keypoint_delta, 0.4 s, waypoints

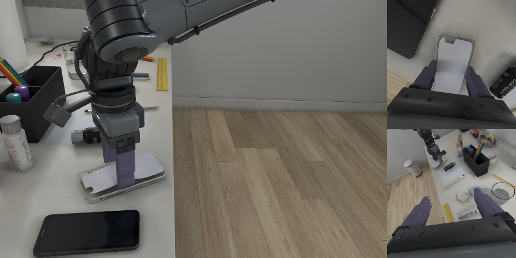R -149 121 959, -8 53 -84, -98 12 17, 94. L -112 342 427, 0 100 0, -52 0 85, 64. Base. Camera 374, 3 51 86, 100 -7 0

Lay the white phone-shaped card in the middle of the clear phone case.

L498508499503499496499499504 B500500500
